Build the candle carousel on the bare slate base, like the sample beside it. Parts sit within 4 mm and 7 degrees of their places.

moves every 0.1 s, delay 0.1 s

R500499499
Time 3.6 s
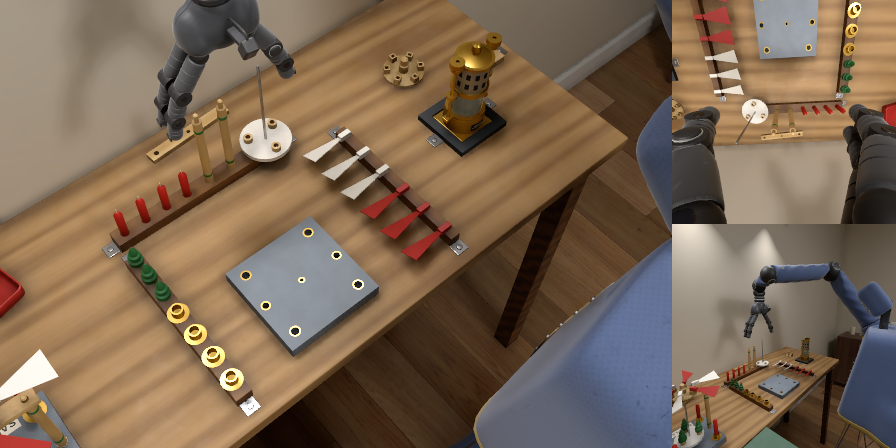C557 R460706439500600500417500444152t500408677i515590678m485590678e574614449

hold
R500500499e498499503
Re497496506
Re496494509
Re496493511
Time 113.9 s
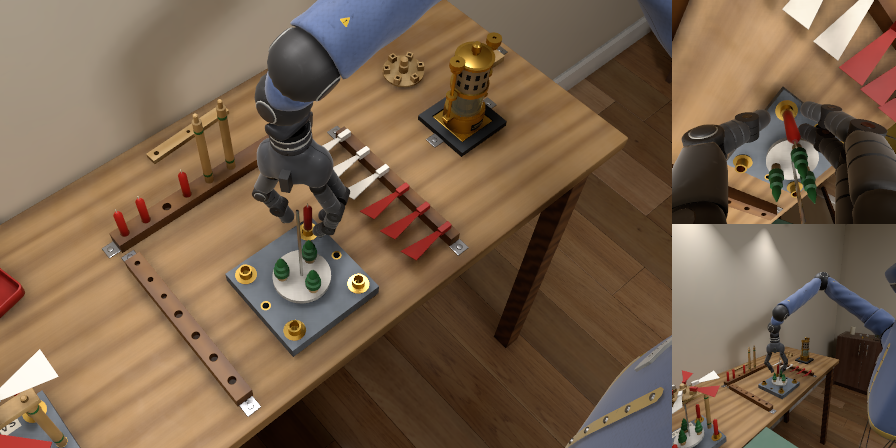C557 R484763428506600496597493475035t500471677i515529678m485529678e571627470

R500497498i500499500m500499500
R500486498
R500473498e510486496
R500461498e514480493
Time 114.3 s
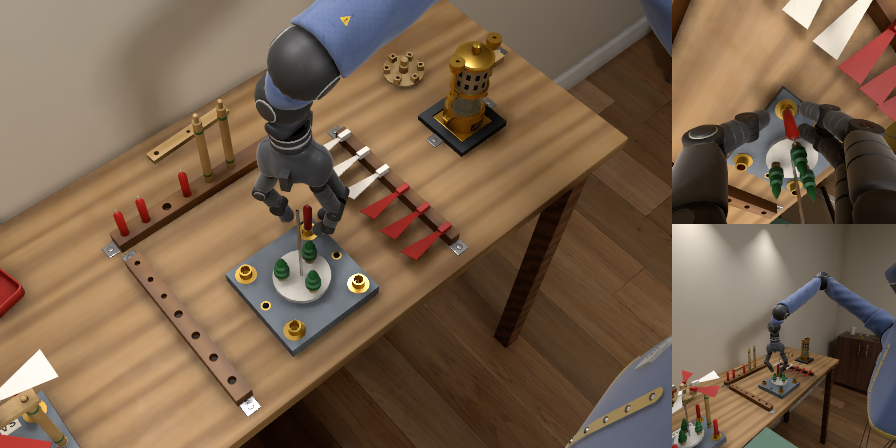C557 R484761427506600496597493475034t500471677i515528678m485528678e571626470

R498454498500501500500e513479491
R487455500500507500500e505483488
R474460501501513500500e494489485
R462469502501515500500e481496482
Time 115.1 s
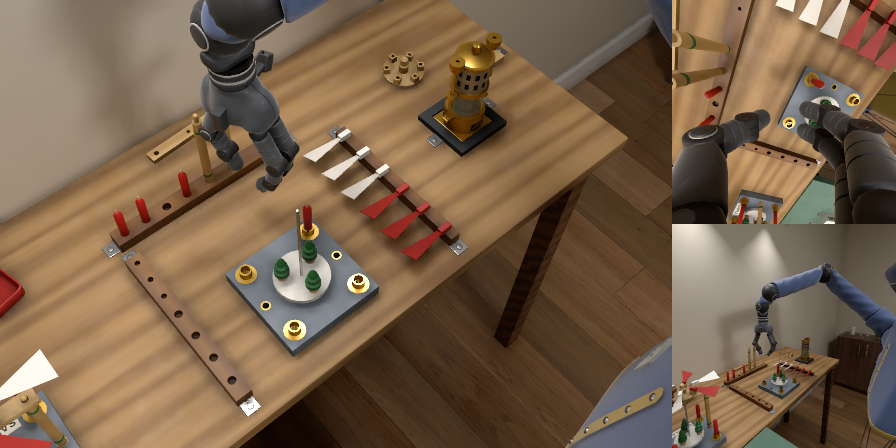C557 R463733429504600495586494450034t500471677i515528678m485528678e567616457

R449500503502517501500
R450510504502517501500
R451518504502516501500
R454525504502515501500
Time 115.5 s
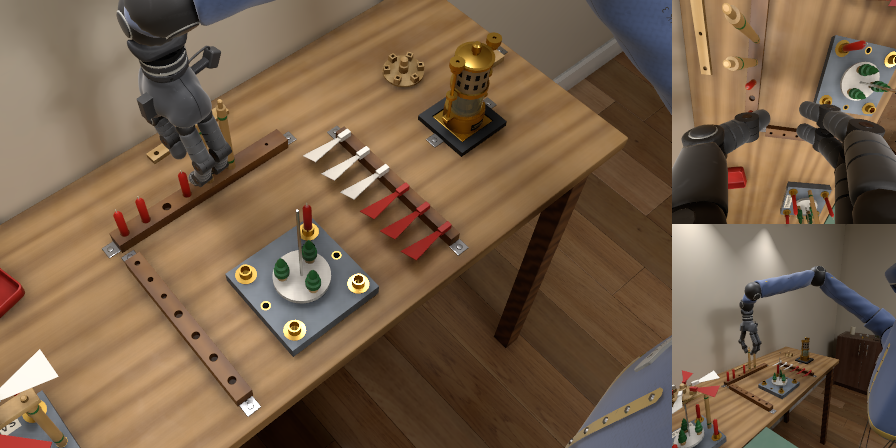C557 R441732431503600496571495430034t500471677i515528678m485528678e550623447

R457529503502515501500e460535478
R464534502502515501500
R473537502503514501500
R486536501502509501500
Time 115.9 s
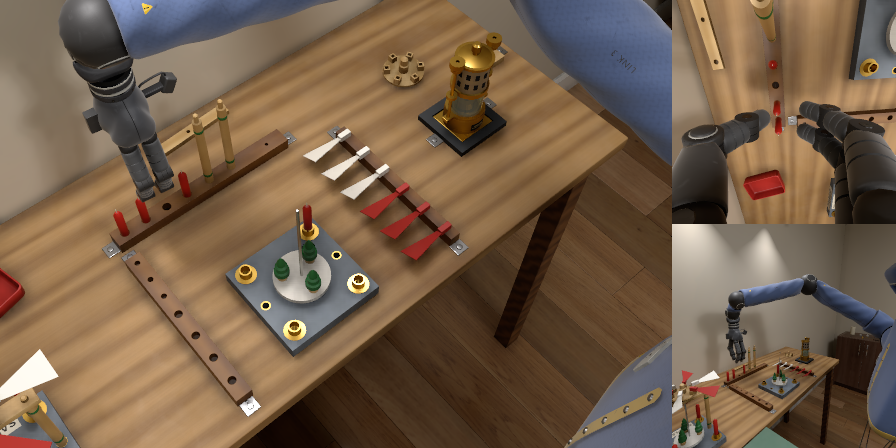C557 R423745433502600497553496415034t500471677i515528678m485528678e533637438

R496531500
R501518500
hold
R501499498
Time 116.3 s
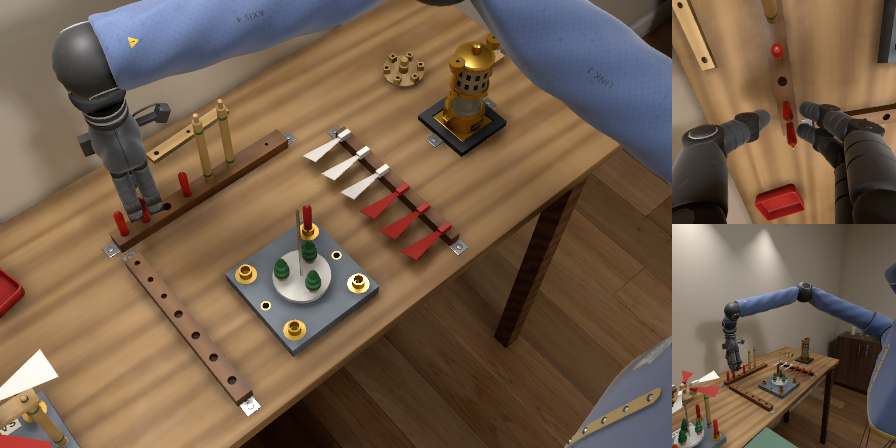C557 R419758433502600498546498411034t500471677i515528678m485528678e528646439

hold
R500501498t500505500i500496500m500497500
R500507498t500506500i500495500m500496500
R501514498m500496500
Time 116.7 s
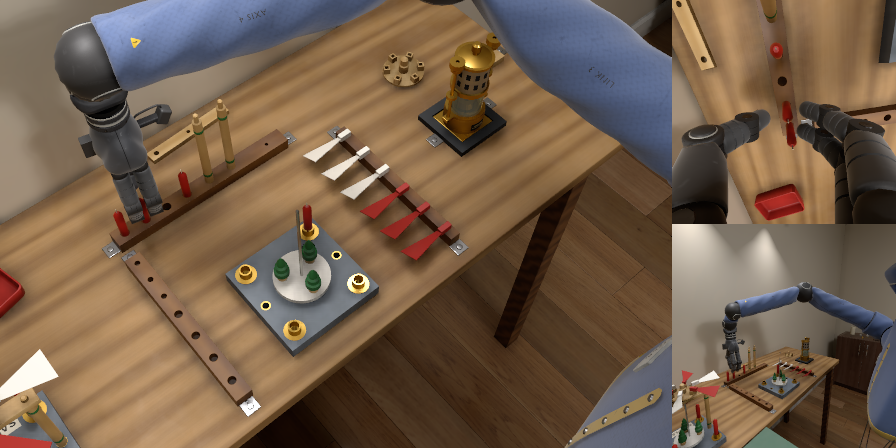C557 R419758433501600499546498411033t500472677i515527678m485527678e528646439

R501519498500500501500t500506500i500495500m500496500
R500519498t500505500i500495500m500496500
R500514499t500506500i500495500m500496500
R501508499t500506500i500495500m500496500
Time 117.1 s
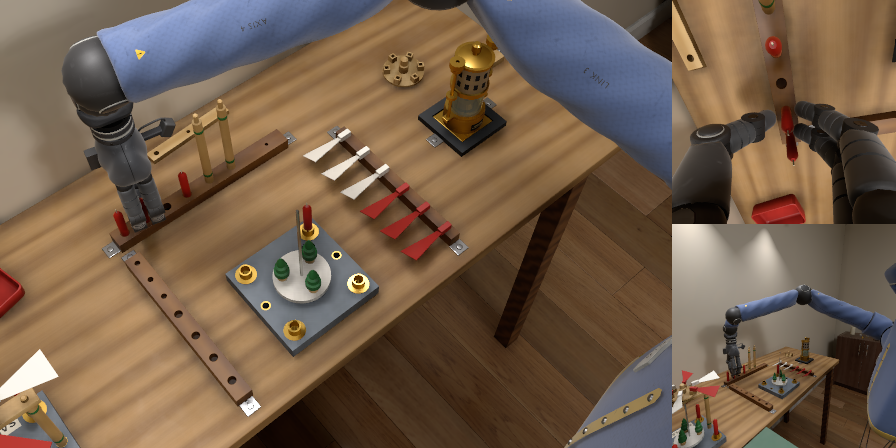C557 R419765433501600498546498411019t500480677i515521678m485522678e528651441

R501503499t500505500i500495500m500496500
Rt500505500i500495500m500496500
Rt500505500i500495500m500496500
Rt500506500i500495500m500496500
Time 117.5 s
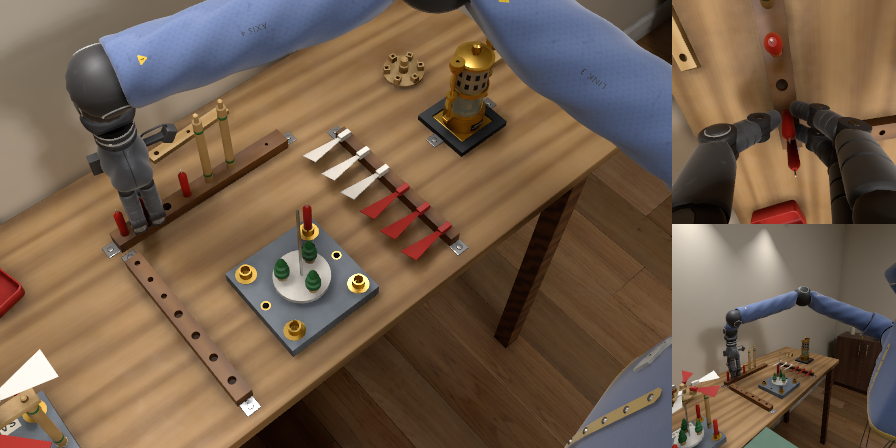C557 R419768433500600498546498411008t500486677i515515678m485518678e528652442

Rt500501500i500495500m500496500
Ri500500499m500496501
Ri500500499m500496500
Rm500495500
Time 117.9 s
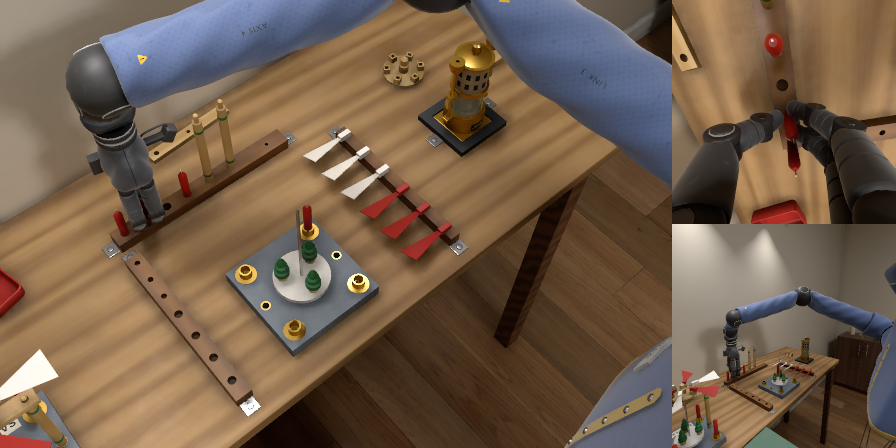C557 R419768433500600498546498411002t500488677i515512679m485514678e528652442

Rm500494499
R501493498t500504498i500498499m500498499
R501485498t500507497i500496499m500497498
R501478498500502500500t500505498i500498500m500499499
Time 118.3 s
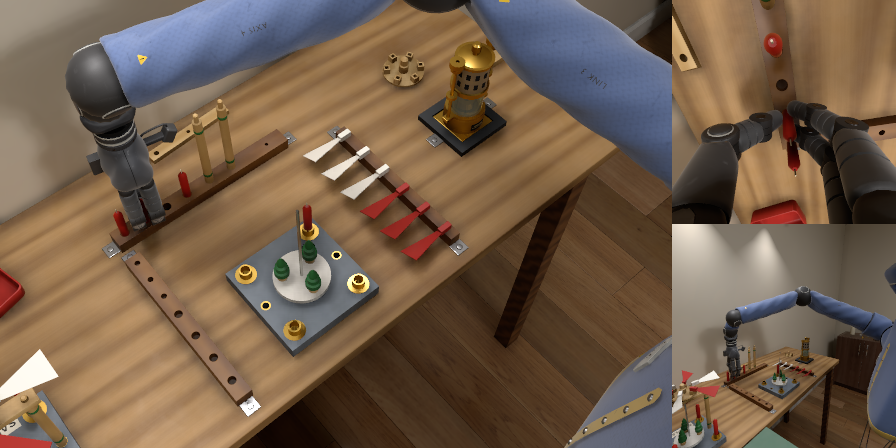C557 R419767433500600498546498411001t500488677i515513678m485510678e528652442

R502474495500505500500m500498499
R507472483500514499500t500504499i500498499m500497499e504488496
R515472469499524499500e507489503
R523477458499529499500t500505498i500497499e512493512
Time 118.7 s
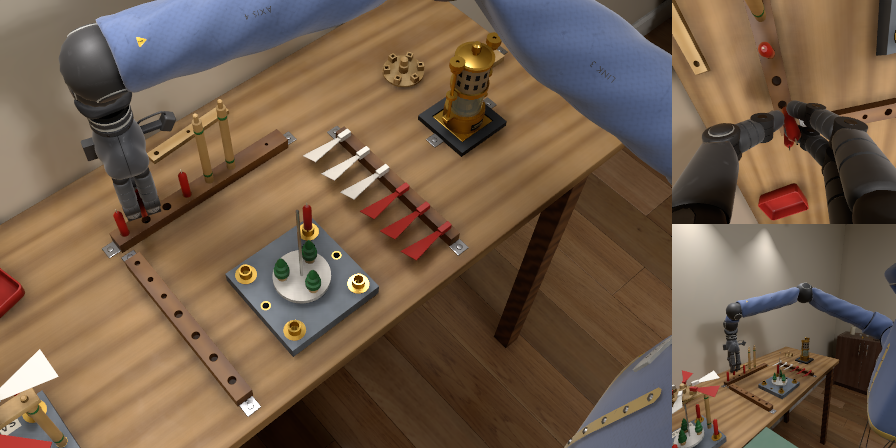C557 R420757430500600498537498407000t500489676i515512678m485511678e530646442

R529482456499530499500i500497499m500496499e514497517
R536487458498531500500t500506497m500496498e517501524
R542491463498533500500i500496499e521502529
R549496476498533500500m500495498e529492529
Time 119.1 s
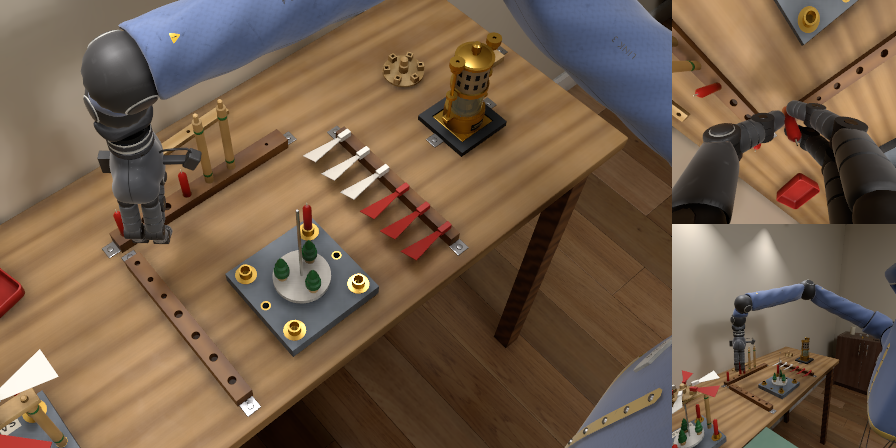C557 R432749413498600497494497400000t500490676i515512678m485511678e538643450

R554501488498532500500t500505498e535482527
R556507496497530499500e536491532
R551513500497528499500e531507536
R534522501498522499500
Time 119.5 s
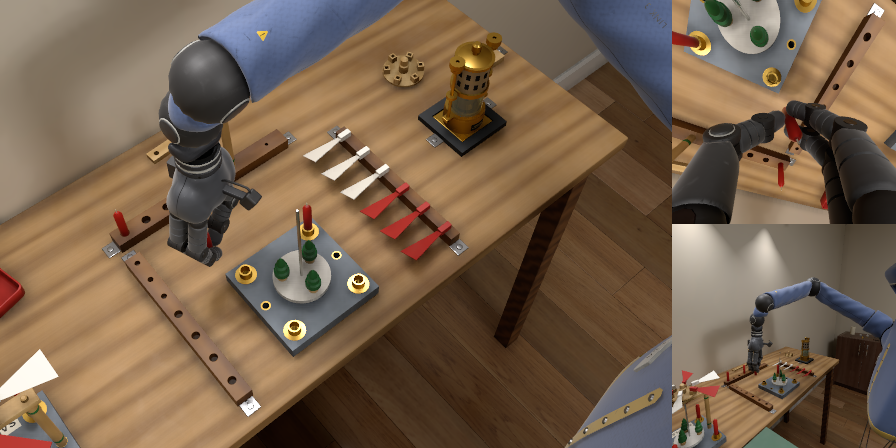C557 R454749407495600496449494414000t500490676i515512678m485511678e552637463

R516527500499514499500
R504518498499507499500
R500506498
R501499499500500500500
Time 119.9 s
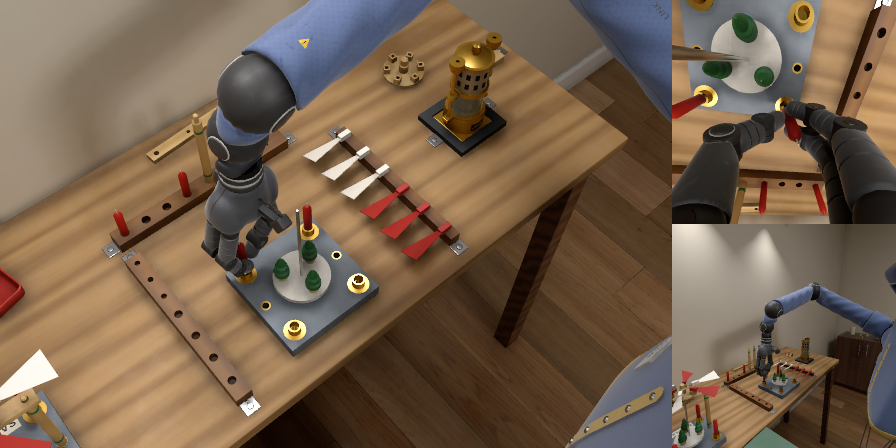C557 R463758408494600495430493429000t500490676i515512678m485511678e556644471

hold
hold
R500499499499500503500
R501499500498500505500
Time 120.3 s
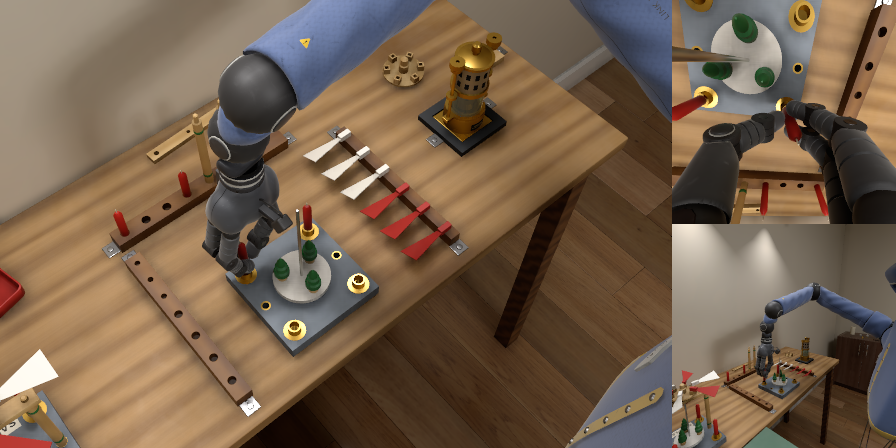C557 R464758408494600495430493429000t500490676i515512678m485511678e556644471

R502499500
R501500499
R500502498
R500502498
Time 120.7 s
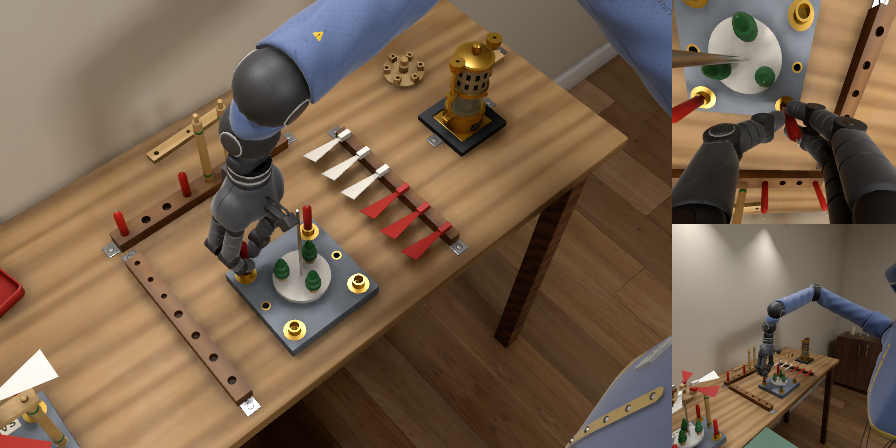C557 R464758408490599493431488429000t500490676i515512678m485511678e559646474

R500503499
R500505499
R500506499
R500505499
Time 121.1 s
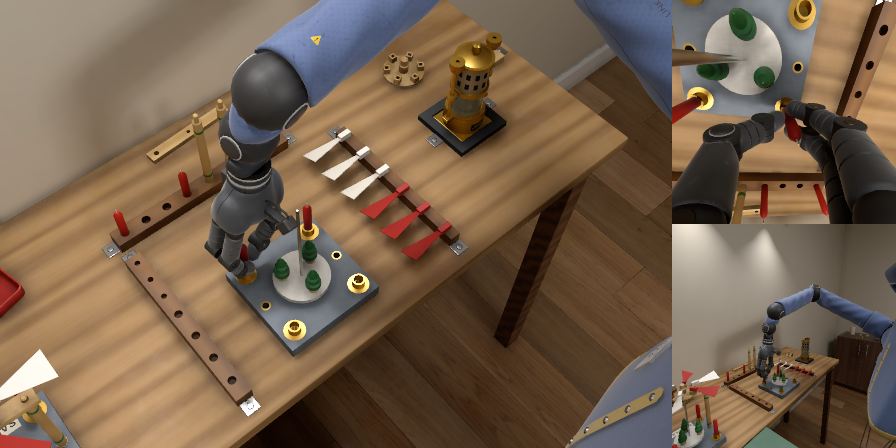C557 R464760408490599493431488429000t500490676i515512678m485511678e559647475

R500505499
R501505498
hold
R500500499t500503499i500498499m500497499
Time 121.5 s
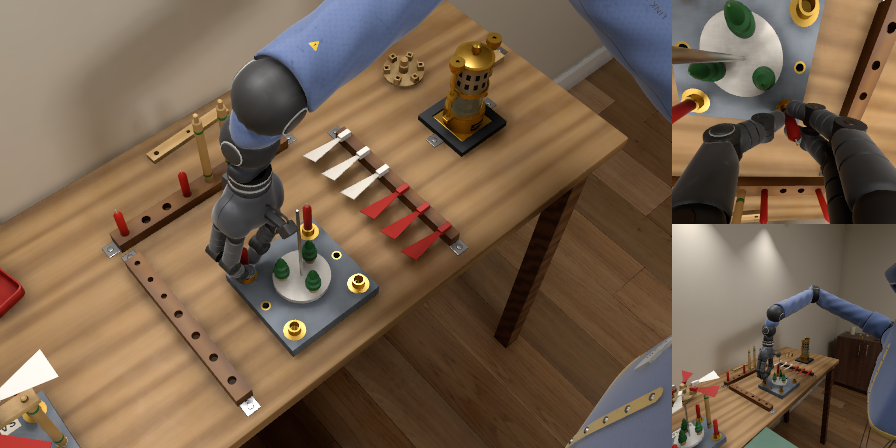C557 R464763408490599493431488429000t500490676i515512678m485511678e558649475

R500499499
hold
hold
Rt500498500i500502500m500502500
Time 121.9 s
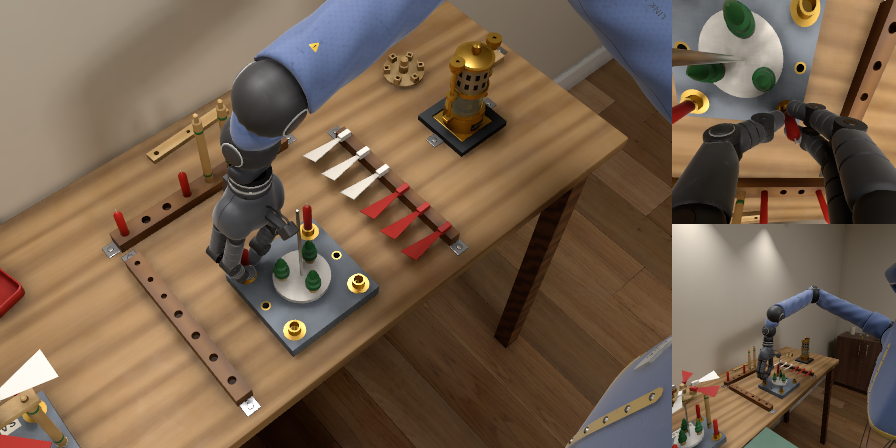C557 R464763408490599493431488429000t500490676i515512678m485511678e558649475

Rt500488500i500510500m500510500
Rt500483500i500515500m500515500
Rt500484500i500514500m500515500
Ri500512500m500513500
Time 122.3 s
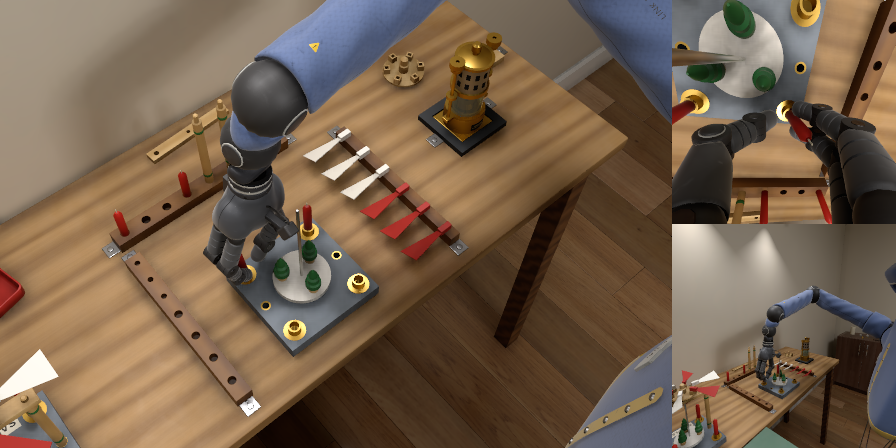C557 R464763408490599493431488429021t500478677i515522678m485521678e558649475

Ri500506500m500507500
Ri500501500m500501500
hold
Rm500498500
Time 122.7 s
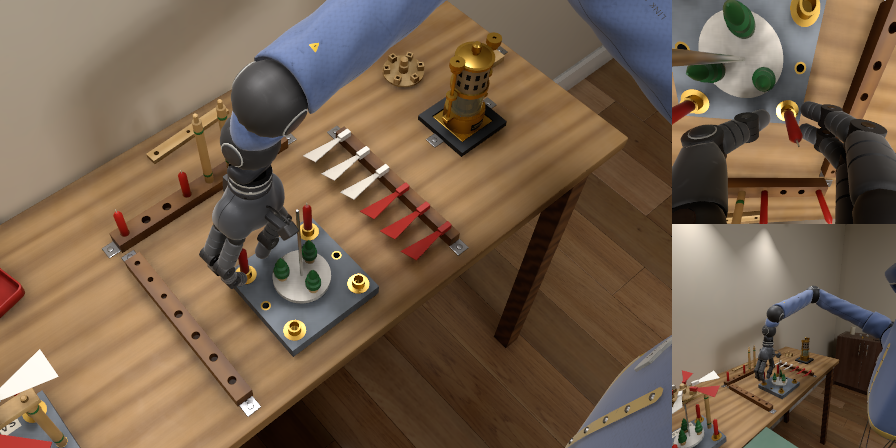C557 R464763408490599493431488429035t500471676i515529678m485529678e558649475

R500497499
R500486499e504492499
R500473498e507485497
R500462498e509480495
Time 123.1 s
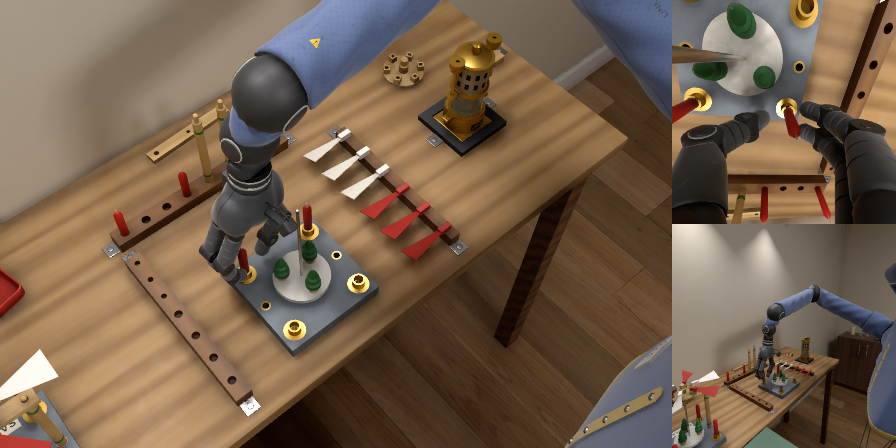C557 R464760408490599493431488429034t500471676i515528678m485528678e559647475

R498458499500498500500e508478493
R487461503501488499500
R474470508501477498500
R461484512501472498500
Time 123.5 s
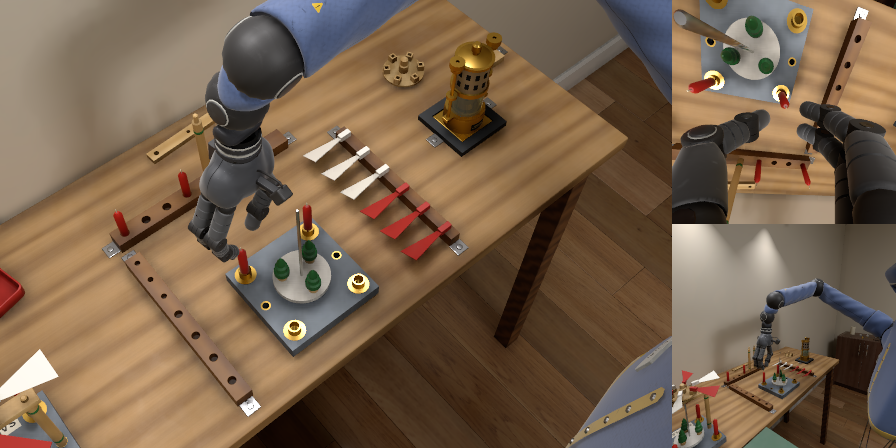C557 R460743409491599493440489421034t500471676i515528678m485528678e561637471

R453495516502472499500e469493466
R451498517503473499500e465494460
R451498516503474500500e463497457
R452498516503474500500e463501455
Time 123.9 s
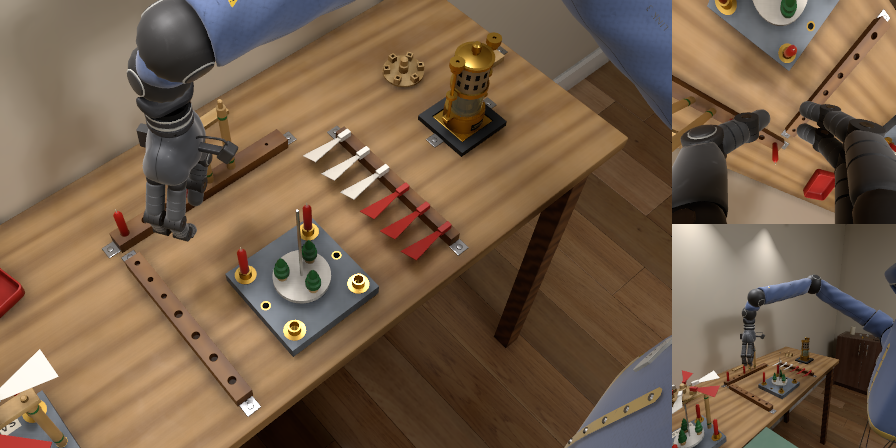C557 R440741416498600492476492403034t500471676i515528678m485528678e550633457

R452499517503473500500e461504451
R452501517503472501500e460509449
R455506516504472501500e461517450
R466519512504471501500e467528466
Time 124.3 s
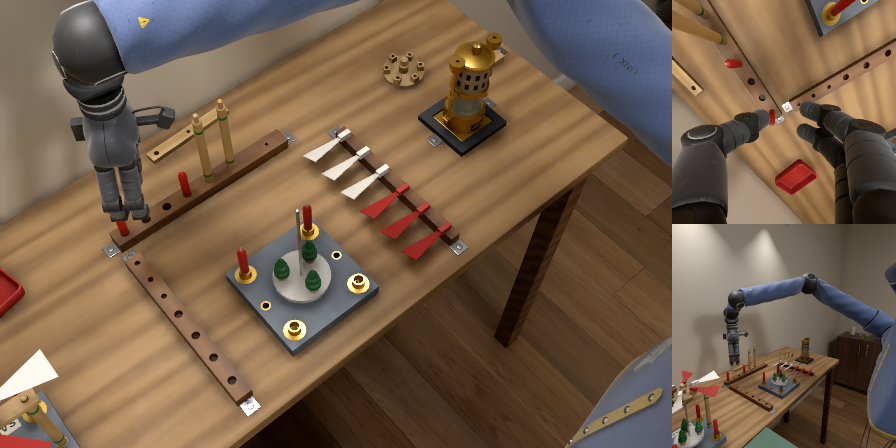C557 R420742423501600494517494402034t500471676i515528678m485528678e534634436

R478531506504473502500e474533485
R490536503503483502500e484532502
R499531501
R502517500
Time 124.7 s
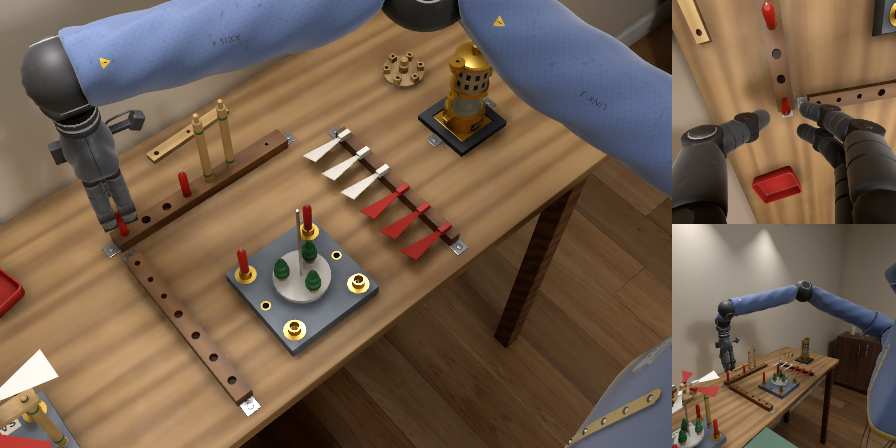C557 R411755426501600499546498411034t500471676i515528678m485528678e523645427

R502505499500500500500
hold
hold
R500508499t500504500i500497500m500496500
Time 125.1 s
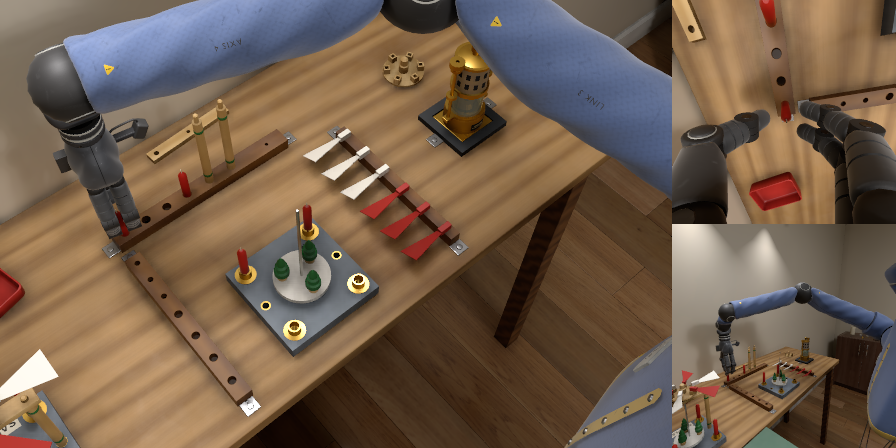C557 R412757426501600498546498411034t500471676i515528678m485528678e523648429

R500516500t500505500i500496500
R500520500m500496500
R500519499t500505500i500496500m500496500
R500514498t500505500i500496500m500496500
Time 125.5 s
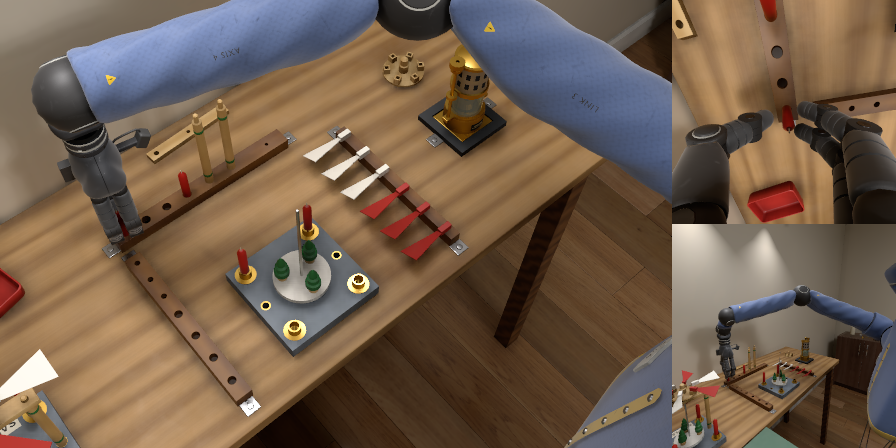C557 R411764427501600498546498411026t500476676i515525678m485524678e522651430

R501509499i500496500m500496500
R501504499t500505500i500496500m500496500
Rt500504500i500496500m500496500
Rt500504500i500496500m500496500
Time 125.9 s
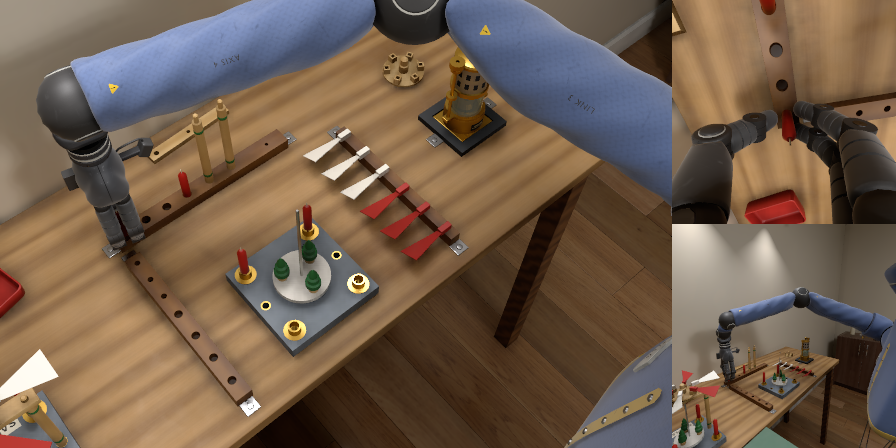C557 R411768426501600498546498411016t500482676i515520678m485519678e521654431

Rt500505500i500496500m500496500
Ri500496500m500496500
Rt500504500i500496500m500496500
Rt500505500i500496500m500496500
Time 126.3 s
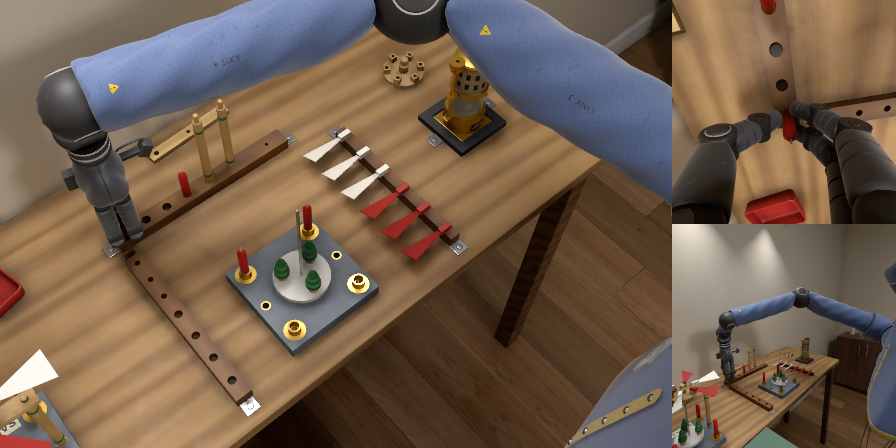C557 R411768426501600498546498411006t500487676i515516678m485515678e521654431

Ri500496500m500496500
R501498499t500499500i500499500m500495500
R501492499i500501500m500495500
R501486499t500502500i500499500m500499500
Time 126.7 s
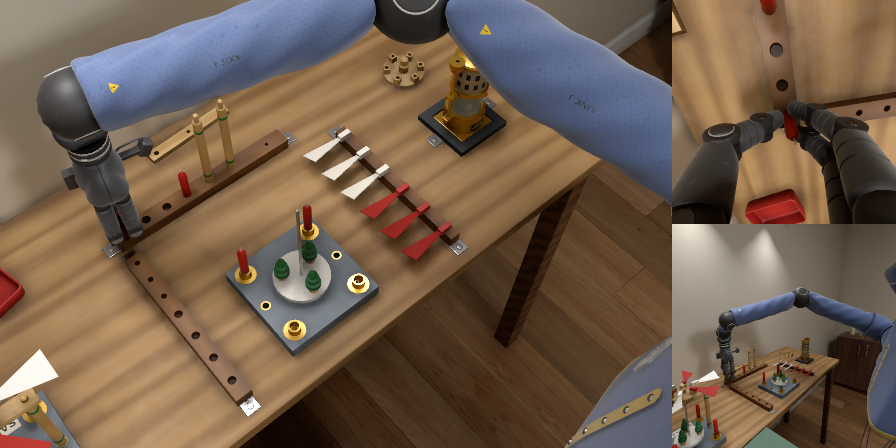C557 R411768426501600498546498411002t500488677i515514678m485511678e521654431

R501479499t500506498i500497499m500499499
R503475499
R512468500m500498499
R523463501i500496499
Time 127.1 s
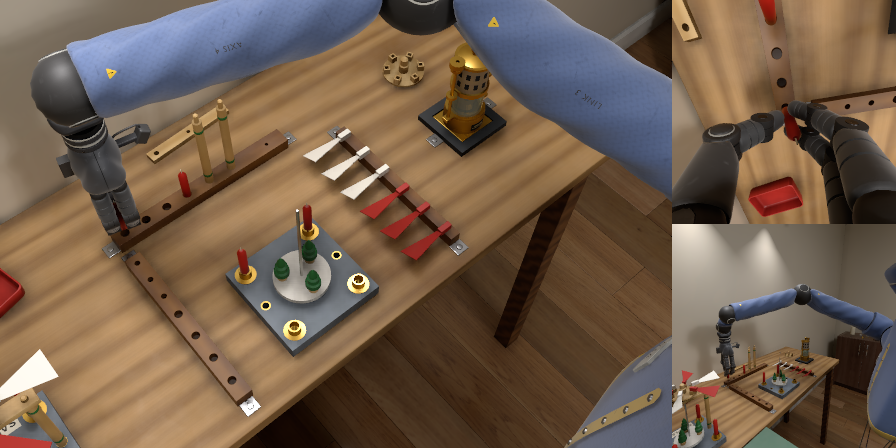C557 R412759426501600499546498411000t500490677i515514678m485511678e522650430

R535461503499500500500t500505499m500497499
R541463503498500499500t500505498
R543465504i500495498e534470523
R543466503t500506497m500496498
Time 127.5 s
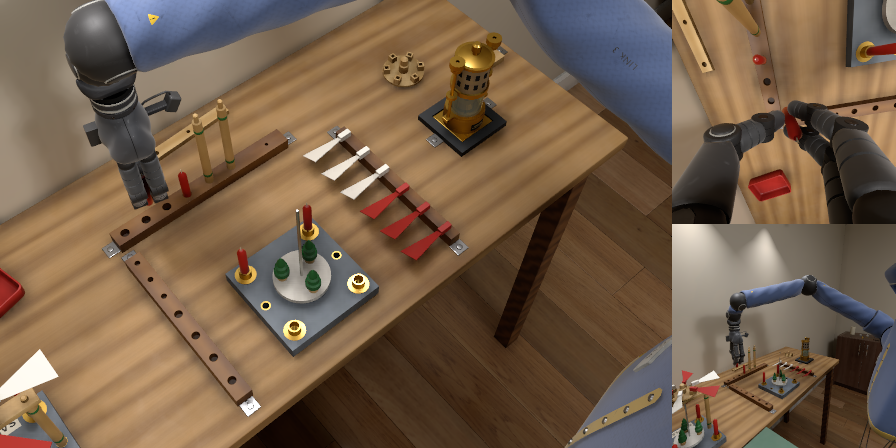C557 R427743428500600498546498411000t500490677i515514678m485510678e535636440

R545467502499500498500
R546469501498500498500
R549474500498500498500
R551479498498500498500
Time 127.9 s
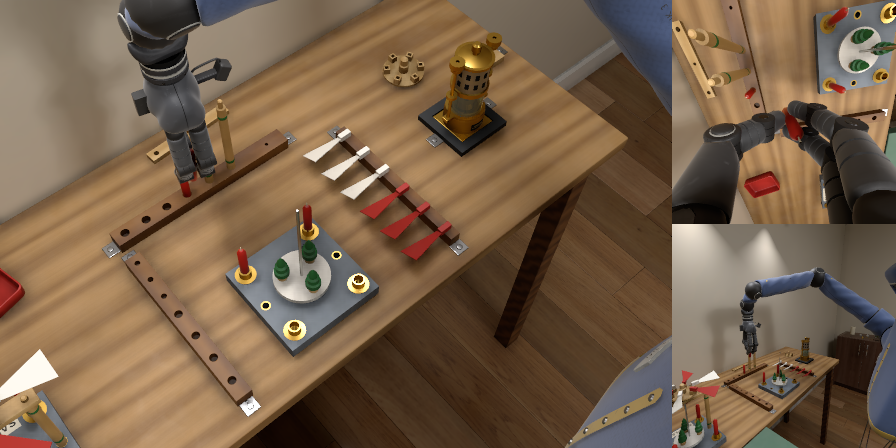C557 R446730430501600496546496411000t500491676i515514678m485509677e552623451

R553486495e539487524
R554493492498500498500e538491524
R554501489e536497525
R553508488498500498500e534503526
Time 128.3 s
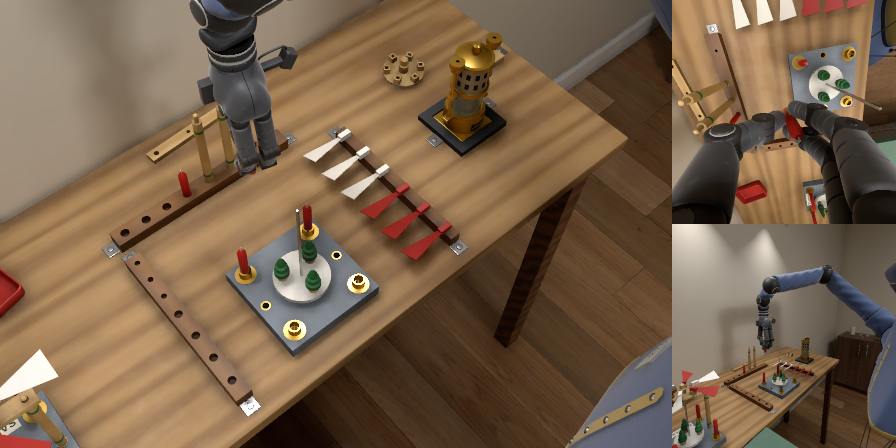C557 R469725428502600495546495411000t500491676i515514678m485509677e571617462

R551516486
R549521484
R547524483499500498500
R546526483498500498500e520514522
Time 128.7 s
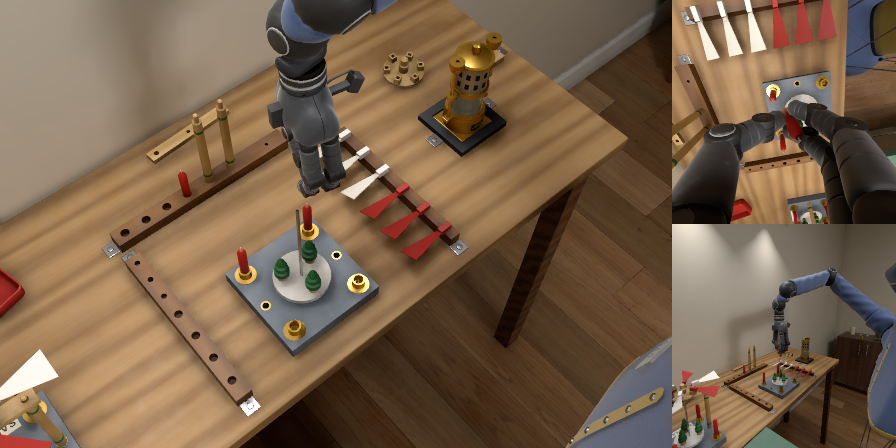C557 R490732423502600494546494412000t500491676i515514678m485509677e585619473

R545527482e519515520
R545527482e517516519
R539528479499500499500e509517516
R528528475498500498500e497517511
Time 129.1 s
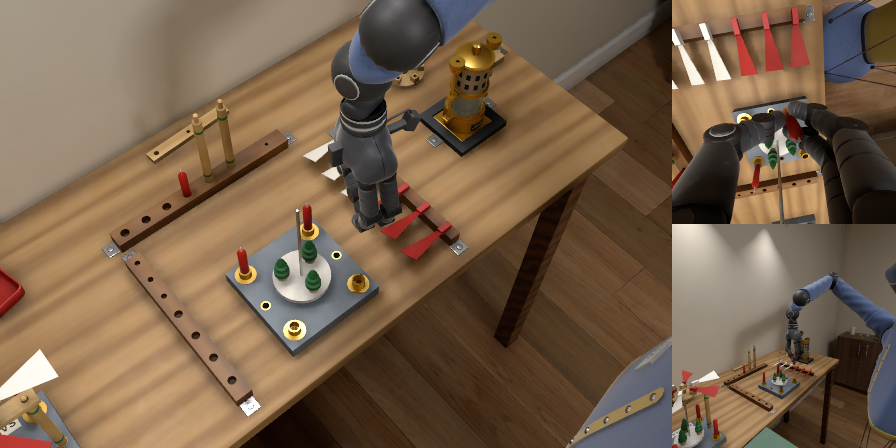C557 R509744416503600493546492412000t500491676i515514678m485509677e593624481

R499522473t500504498e477513499
R473514474t500505498e462509488
R472517481t500504498
R486522491t500504499i500496499m500499500
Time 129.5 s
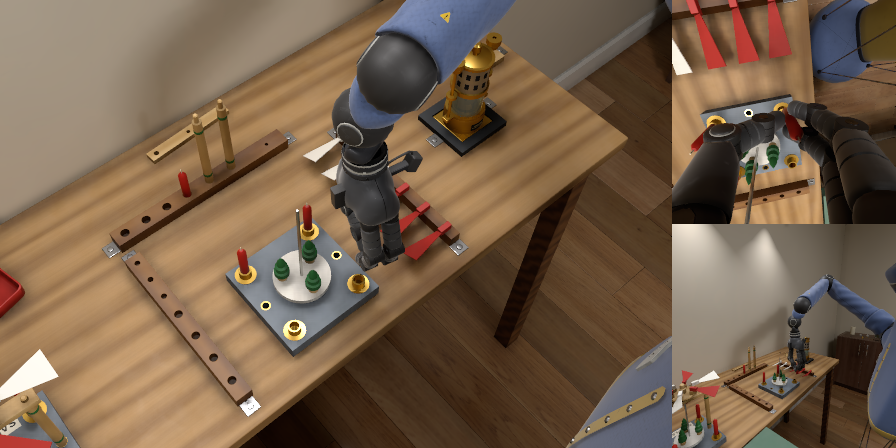C557 R507753406505599491546490412000t500491676i515514678m485509677e584629480

R497515498i500495498m500498499
Rt500505498
R501499499m500498499
R500499498t500504499i500496499m500499500
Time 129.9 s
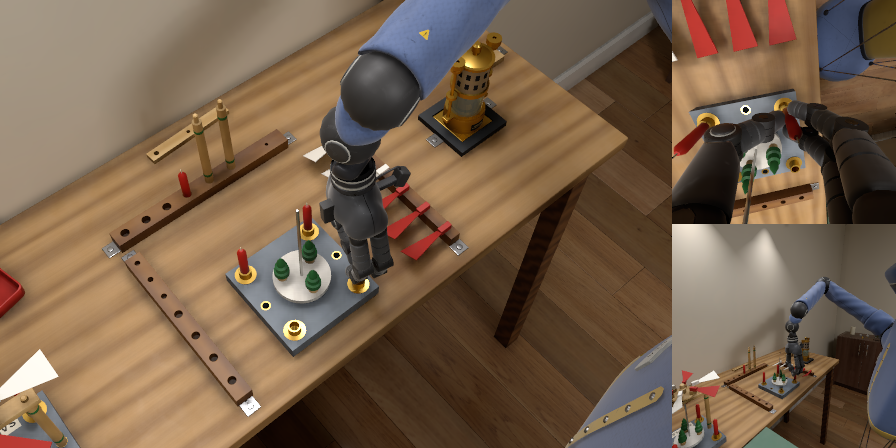C557 R505758405505599491546489412000t500491676i515514678m485509677e579633480

hold
hold
R500499499
hold
hold
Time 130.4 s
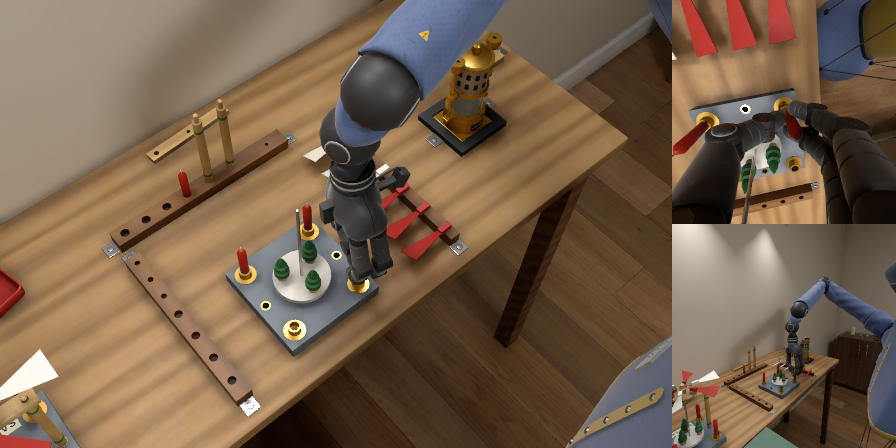C557 R505758405505599491546489412000t500491677i515514679m485510678e579633480

R498499499501500499500
R497500500502500497500
R498501499
R499502498
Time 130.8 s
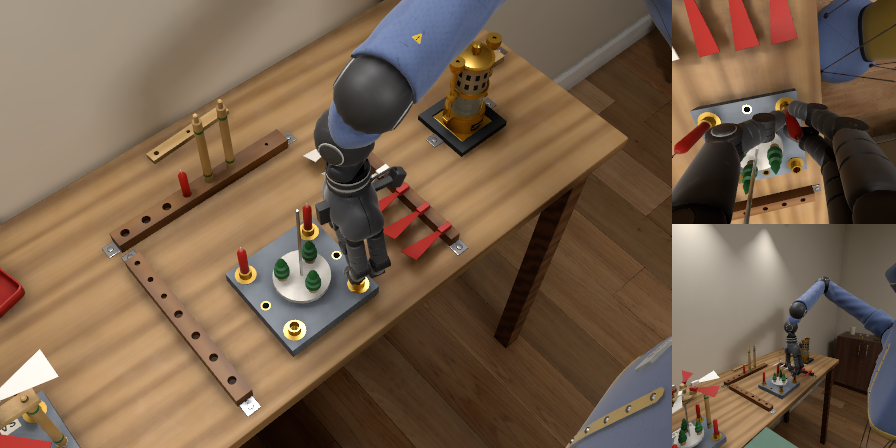C557 R504759405507599492546490412000t500491677i515514679m485510678e577633479

R501503499
R501505499
R500505499
R499505499
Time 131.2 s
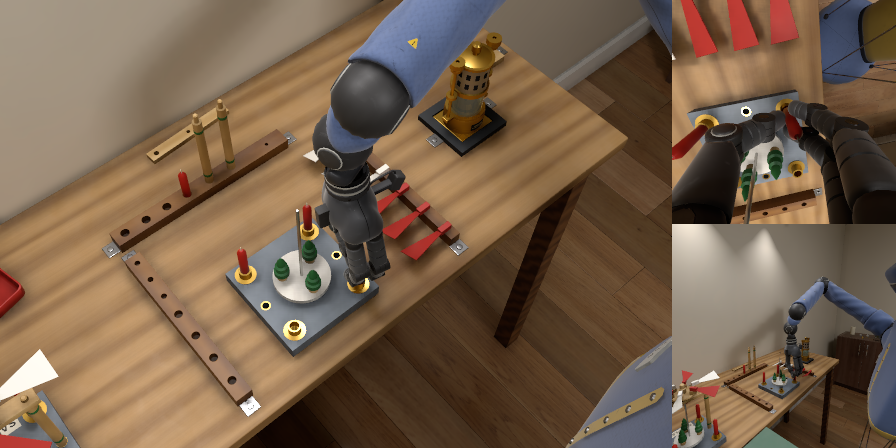C557 R504761405507599492546490412000t500491677i515514679m485510678e575634479

R500505498
R500505498
R500503499
hold
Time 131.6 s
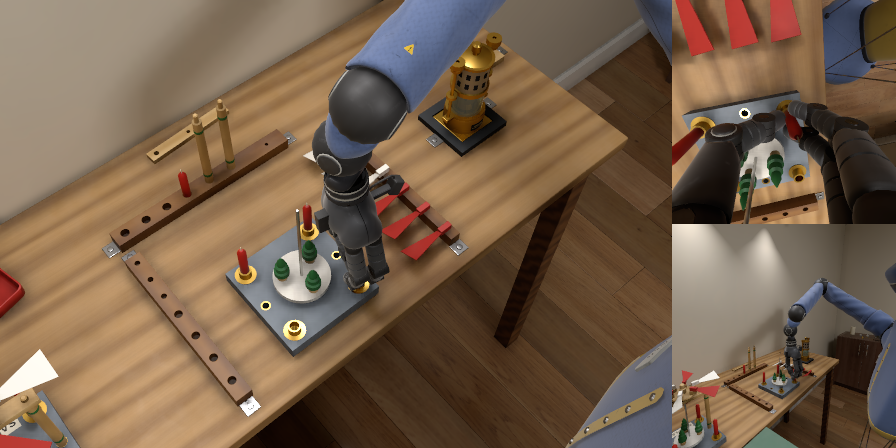C557 R504763405507599492546490412000t500491677i515514679m485510678e574635479

hold
hold
Rt500501498i500497498m500500499
Rt500492499i500504499m500507500
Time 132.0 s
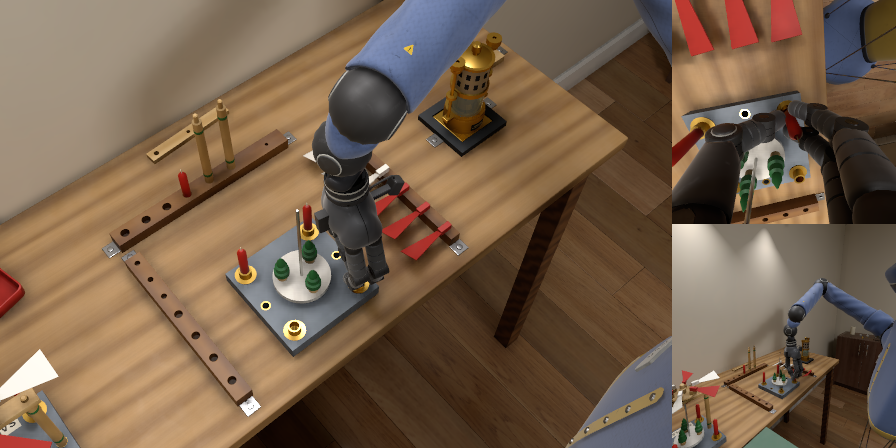C557 R504764405507599492546490412000t500491677i515514679m485510678e574636479

Rt500483500i500511500m500516501
Rt500481501i500514500m500517501
Ri500513500m500516501
Ri500509500m500512500
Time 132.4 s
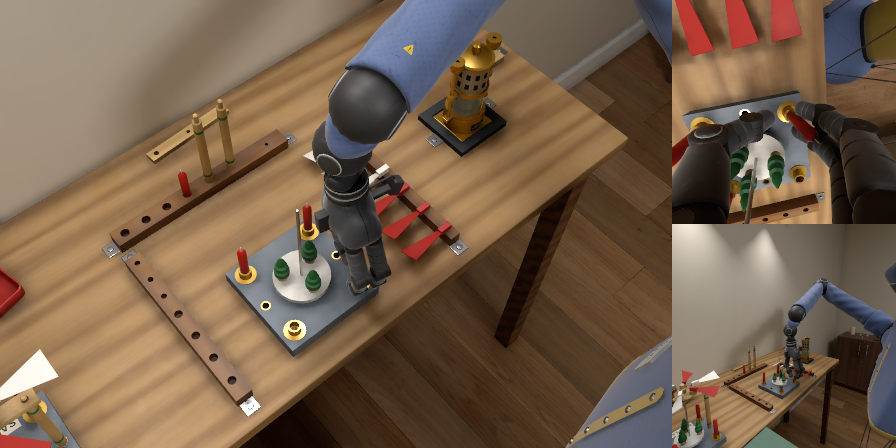C557 R504764405507599492546490412027t500474677i515524678m485523678e574636479

Ri500503500m500504500
Ri500499500m500499500
hold
hold
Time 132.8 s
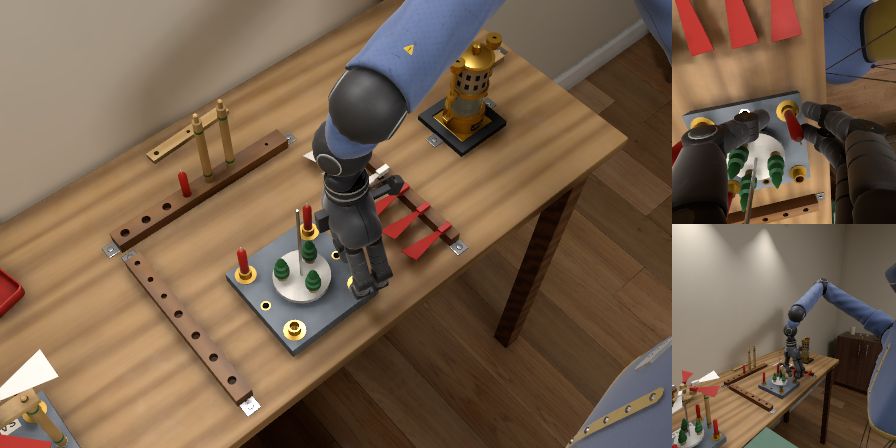C557 R504764405507599492546490412036t500471677i515529678m485529678e574636479

R500492498e503494498
R500480498
R500466498
R500458498
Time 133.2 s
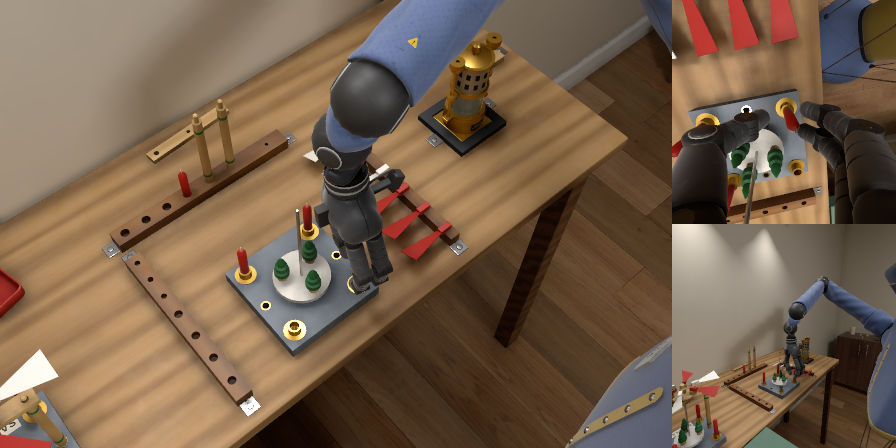C557 R504758405507599492546490412035t500471677i515528678m485528678e576633478

R497455505e518477494
R492458515e519478494
R486464526501500501500e517483496
R481470535e513488498
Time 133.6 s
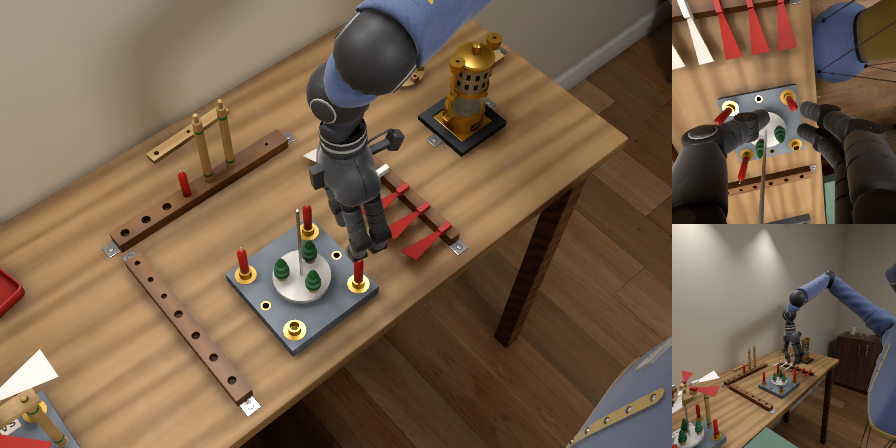C557 R502740409507599492546490412035t500471677i515528678m485528678e583623476

R478474539e507491497
R475476539e503491494
R473477537501500501500
R471477536
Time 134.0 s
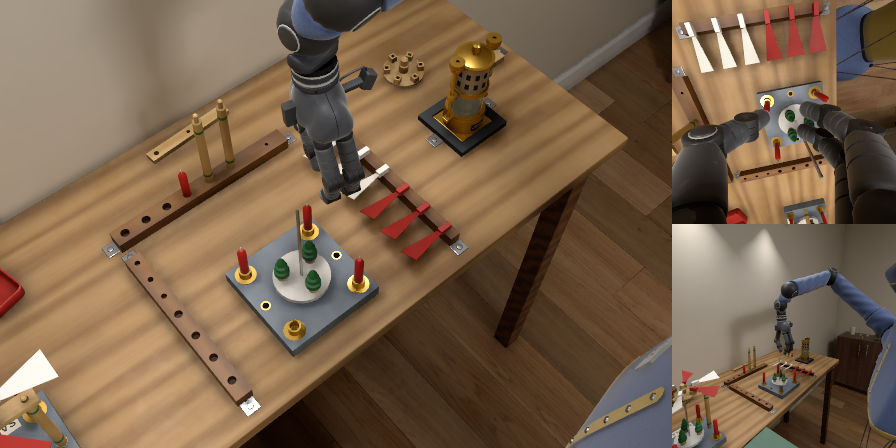C557 R492729426506599492546490412035t500471677i515528678m485528678e588618474

R468479534502500501500
R464482532e480494484
R460486528502500501500e474496481
R455489524502500502500e468501479
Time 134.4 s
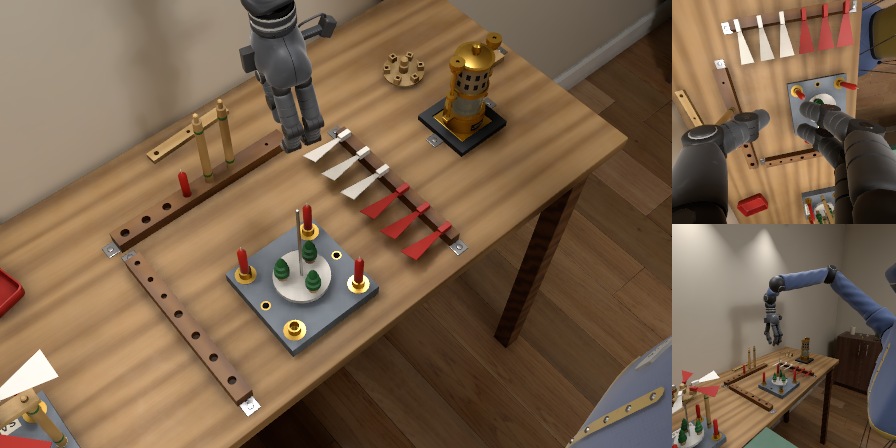C557 R477721441505600493546491412035t500471677i515528678m485528678e583615469

R453494519e462506478
R450497515e457508475
R450500512502500502500
R450503511
